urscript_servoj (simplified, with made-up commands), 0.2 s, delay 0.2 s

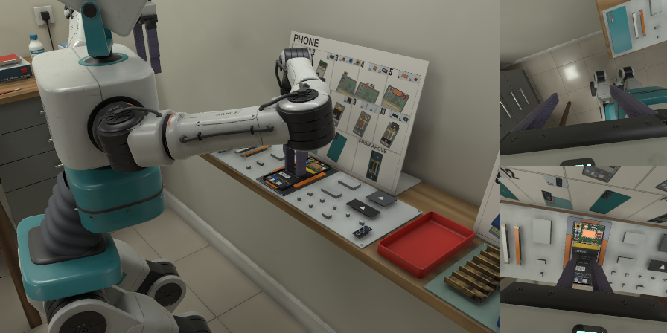R joints 100 39 -93 104 -81 91 -125, 445 -156 26, 0 0 -100, 17 -99 0, 30. L joints 150 69 -97 127 -41 114 -113, 235 281 217, 0 0 -100, 0 -100 0, 128. Torso joints 210. Base. Camera -88 -1009 569, 38 79 -47, 89 -45 -4
right: servoj([1.7520, 0.6729, -1.6267, 1.8099, -1.4187, 1.5949, -2.1778])
right: rq_move(194)
left: servoj([2.6098, 1.2037, -1.6985, 2.2107, -0.7231, 1.9858, -1.9704])
left: rq_move(0)
set_torso([0.210])
set_base([0.000, 0.000, 0.0000])

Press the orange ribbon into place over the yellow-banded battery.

right: servoj([1.7679, 0.5100, -1.5942, 1.7642, -1.3898, 1.6094, -2.0566])
right: rq_move(204)
set_base([0.000, 0.000, -0.0002])
